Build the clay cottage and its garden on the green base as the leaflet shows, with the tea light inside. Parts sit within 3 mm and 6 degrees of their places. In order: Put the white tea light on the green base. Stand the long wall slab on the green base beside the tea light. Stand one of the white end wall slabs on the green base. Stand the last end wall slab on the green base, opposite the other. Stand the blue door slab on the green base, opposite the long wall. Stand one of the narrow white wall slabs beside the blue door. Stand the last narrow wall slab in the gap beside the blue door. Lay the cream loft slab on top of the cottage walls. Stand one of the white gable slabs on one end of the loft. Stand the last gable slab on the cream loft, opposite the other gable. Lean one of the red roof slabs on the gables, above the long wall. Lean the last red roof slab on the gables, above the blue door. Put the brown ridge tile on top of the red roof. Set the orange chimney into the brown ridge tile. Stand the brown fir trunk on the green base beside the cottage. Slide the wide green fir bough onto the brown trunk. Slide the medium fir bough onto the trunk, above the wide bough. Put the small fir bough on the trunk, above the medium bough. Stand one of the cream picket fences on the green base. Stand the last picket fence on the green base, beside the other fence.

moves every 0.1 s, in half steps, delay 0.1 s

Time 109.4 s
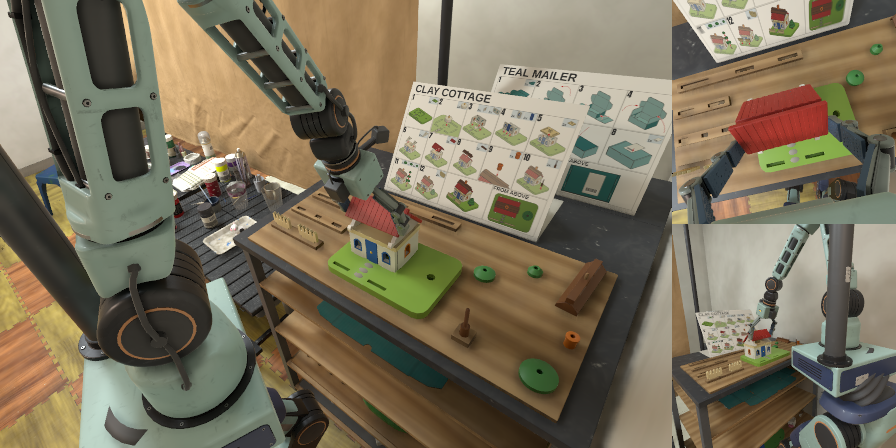C538 R504615400526592529575500434131e455486329

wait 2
R499500498
R497504497
R499506498
R500508500
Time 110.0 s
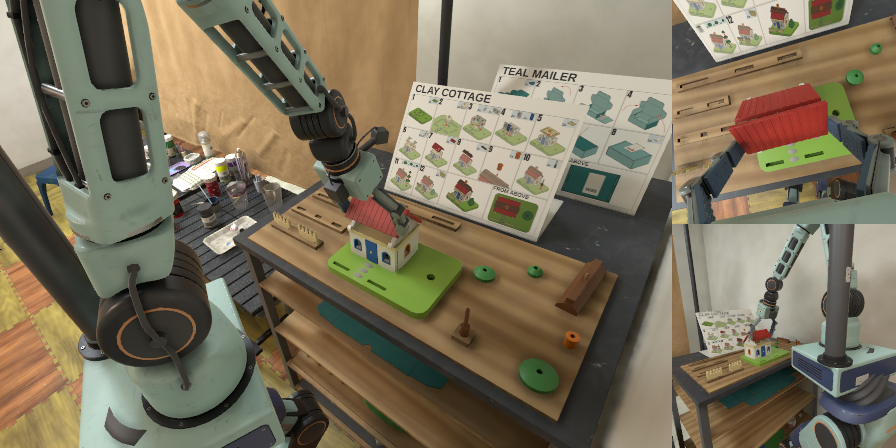C538 R504615399526592529575500434131e455486330

R500510500
R500510500
R500510500
R500512500
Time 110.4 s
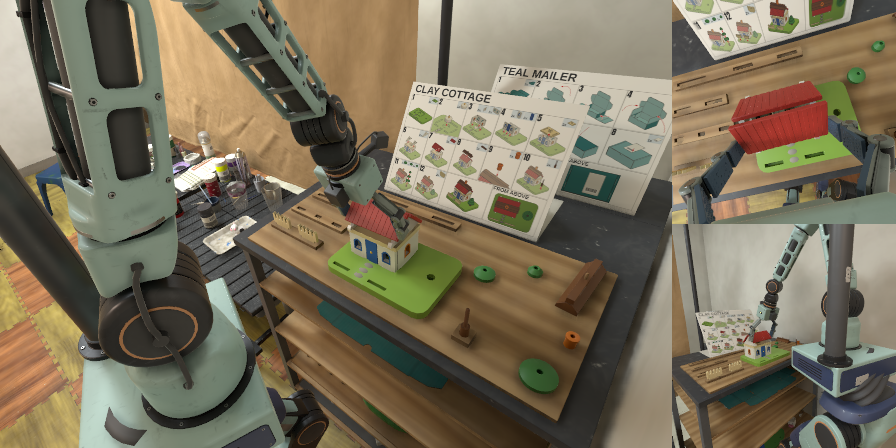C538 R504618399526592529575500434131e457486331

R500510500
R500508500
hold
hold
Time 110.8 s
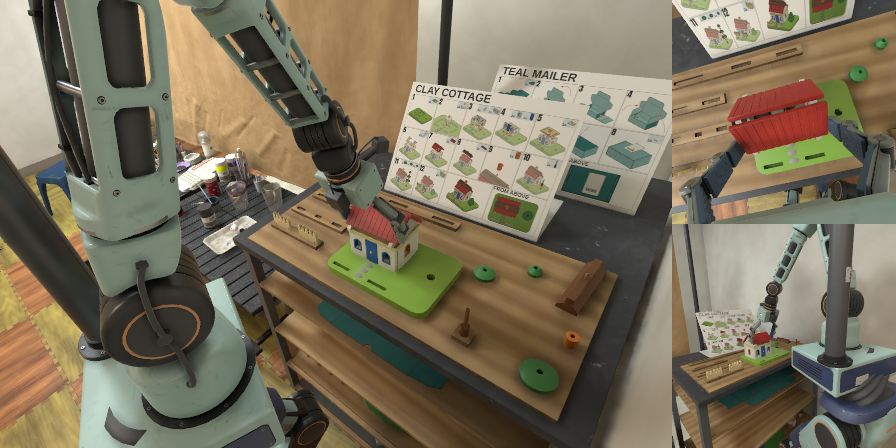C538 R504620400526592529575500434131e458487332

hold
R499500498500500500510
hold
hold
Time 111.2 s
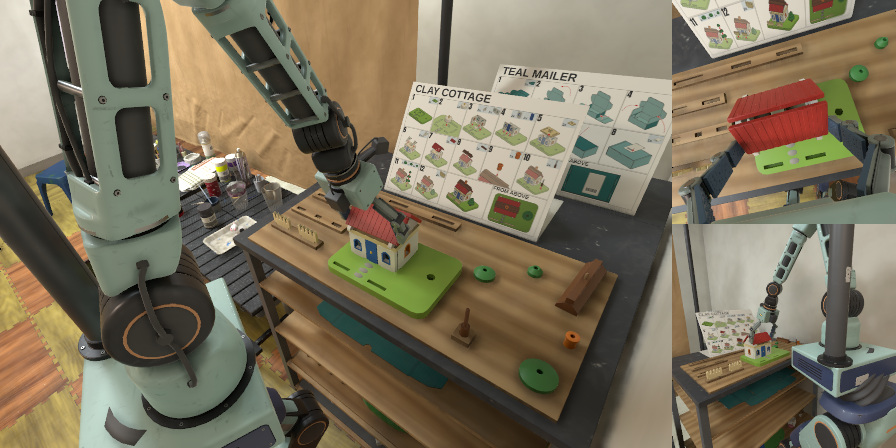C538 R504620399526592529575500434138e458486332

hold
R503484500
R503456500
R504430499500502500500
